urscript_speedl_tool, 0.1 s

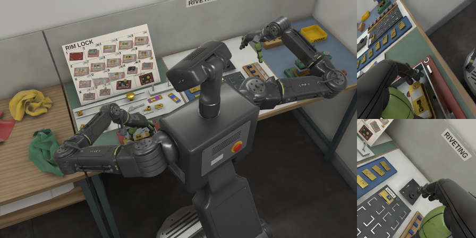R 297 1067 1279, -1 100 0, -60 -1 80, 96, tips 15 -12 123, 21 106 124, 4 106 125, -13 107 122, -28 104 102. L -193 1312 1018, 2 100 0, -92 2 -38, 72, tips 17 -1 124, 24 -87 125, 6 -89 125, -10 -43 56, -22 -42 51. Base. Camera 2169, -2 76 65, 100 2 0

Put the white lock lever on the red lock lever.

speedl(in_tool([0.000, 0.000, 0.000, 0.00, 0.00, 0.00]), a=5) # right
rq_move(0) # right
set_thumb([0.000, 0.000, 0.000]) # right
set_index([0.000, 0.000, 0.000]) # right
set_middle([0.000, 0.000, 0.000]) # right
set_ring([0.000, 0.000, 0.000]) # right
set_little([0.000, 0.000, 0.000]) # right
speedl(in_tool([0.000, 0.000, 0.000, 0.00, 0.00, 0.00]), a=5) # left
rq_move(30) # left
set_thumb([-0.017, 0.002, 0.003]) # left
set_index([-0.001, -0.015, 0.001]) # left
set_middle([0.000, 0.000, 0.000]) # left
set_ring([0.000, 0.010, 0.010]) # left
set_little([0.000, 0.000, -0.010]) # left
set_base([0.000, 0.000, 0.00])
